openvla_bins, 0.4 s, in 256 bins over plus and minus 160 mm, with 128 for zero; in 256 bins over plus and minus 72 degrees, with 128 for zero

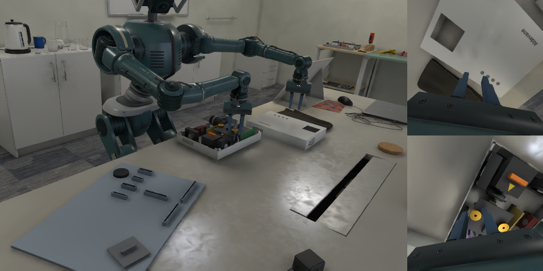R 127 -25 1336, -7 92 39, -100 -7 0, 32. L 433 -138 1567, -7 92 39, -95 -18 25, 30. Base. Camera 578, 7 -92 -40

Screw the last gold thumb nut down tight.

128 128 128 132 81 108 75 128 128 128 128 128 128 69 128 128 128
